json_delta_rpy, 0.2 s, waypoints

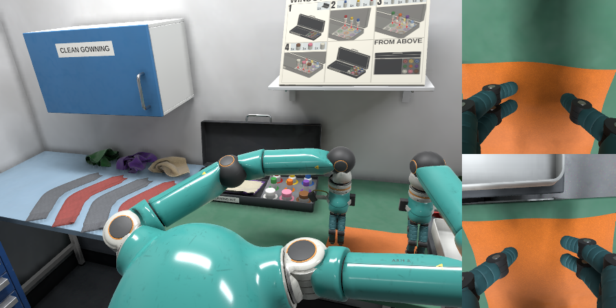R 359 -481 68, 2 1 -100, -100 1 -2, 49, tips 0 -34 146, 12 32 147, -12 32 147. L 363 -287 64, 2 -1 -100, 100 -1 2, 49, tips 0 34 146, 12 -32 147, -12 -33 147. Base. Camera -465 -302 698, 85 33 -42, 33 -94 -8

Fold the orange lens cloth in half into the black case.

{"right": {"position": {"x": 0.0, "y": 0.0, "z": -3.7}, "grip": 0.41, "thumb": {"thumb_x": 0.0, "thumb_y": -2.1, "thumb_z": 0.0}, "index": {"index_x": 0.0, "index_y": 1.5, "index_z": 0.0}, "middle": {"middle_x": 0.0, "middle_y": 2.0, "middle_z": 0.0}}, "left": {"position": {"x": 0.0, "y": 0.0, "z": -3.0}, "grip": 0.41, "thumb": {"thumb_x": 0.0, "thumb_y": 1.5, "thumb_z": 0.0}, "index": {"index_x": 0.0, "index_y": -2.0, "index_z": 0.0}, "middle": {"middle_x": 0.0, "middle_y": -1.5, "middle_z": 0.0}}, "base": {"forward": -0.1, "left": 0.0, "turn_left": 0.0}}
